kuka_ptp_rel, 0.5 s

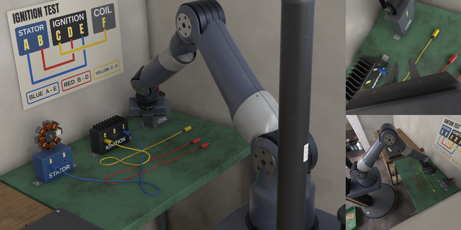R joints 9 53 71 -31 32 57, 677 -160 70, 40 -34 -85, -67 -74 -3, 28. Torso joints 454. Base. Camera -522 882 774, 66 -64 -39, -71 -70 -5

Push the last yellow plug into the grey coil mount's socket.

PTP_REL {A1 2.88, A2 4.38, A3 -7.59, A4 -5.18, A5 10.92, A6 18.15}
